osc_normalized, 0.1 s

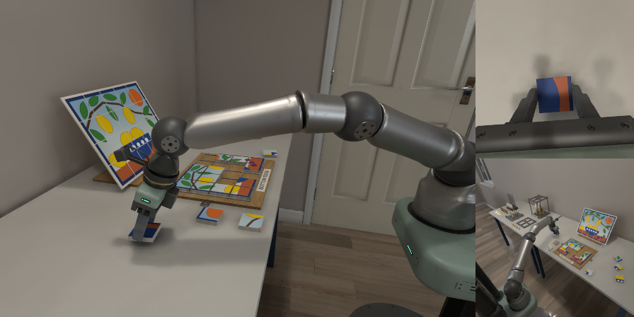R 755 323 32, 34 4 -94, 12 -99 0, 53. Base. Camera 445 789 415, 20 -90 -38, -97 -23 2

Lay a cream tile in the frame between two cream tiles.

[-0.026, -0.047, 0.071, 0.002, -0.001, -0.057, 0.27, 0.000, 0.000, 0.000]
